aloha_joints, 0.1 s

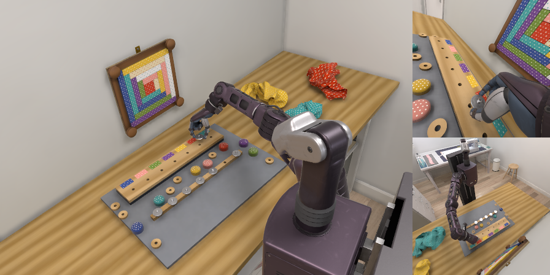R joints 73 48 -55 35 100 -73 -37, 602 -388 73, -10 26 -96, 93 36 0, 17, tips 13 19 104, 12 61 105, 5 37 59, -8 34 53, -18 34 47. Torso joints 596. Base. Camera -37 399 881, 47 -62 -63, -83 -55 -9
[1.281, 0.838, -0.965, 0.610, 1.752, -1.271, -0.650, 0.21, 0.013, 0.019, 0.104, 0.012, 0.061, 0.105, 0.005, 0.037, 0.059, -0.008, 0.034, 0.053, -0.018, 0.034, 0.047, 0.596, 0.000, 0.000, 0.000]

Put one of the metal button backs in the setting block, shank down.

[1.226, 0.865, -0.958, 0.707, 1.755, -1.230, -0.601, 0.03, 0.013, 0.023, 0.104, 0.013, 0.058, 0.104, 0.005, 0.037, 0.059, -0.008, 0.034, 0.052, -0.018, 0.034, 0.047, 0.596, 0.000, 0.000, 0.000]
